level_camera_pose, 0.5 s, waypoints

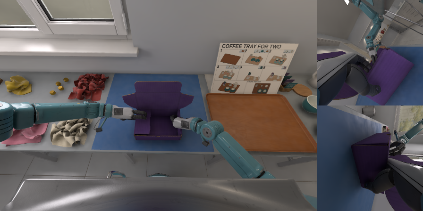R 108 619 329, 0 70 71, -100 -1 2, 3, tips 14 38 124, 19 56 125, 3 56 125. L -101 576 310, 55 80 23, -83 53 15, 55, tips 15 -12 124, 21 -83 125, 4 -82 125. Base. Head 0 56. Camera 1427, 0 83 56, 100 0 0
R527655332500570571400499502003t500500500i500500500m500500500 L475644328555580523417553515055t500500500i500500500m500500500 B500500500 E500500

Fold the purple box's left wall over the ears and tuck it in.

R527657332501569572400499501000t505532484i501481491m501488494 L475647330524587542403522510055i501501501m499500500
